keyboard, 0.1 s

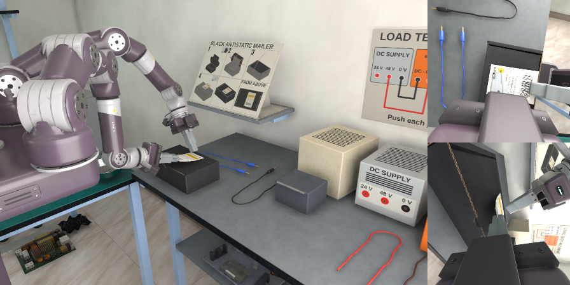R -165 477 1039, 70 34 63, 25 -94 22, 0. L -97 468 1093, 32 88 -35, -74 1 -67, 0. Base. Camera 579, -2 38 93, 100 5 0

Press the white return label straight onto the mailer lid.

R> f2 s1 L> d2 f5 s1
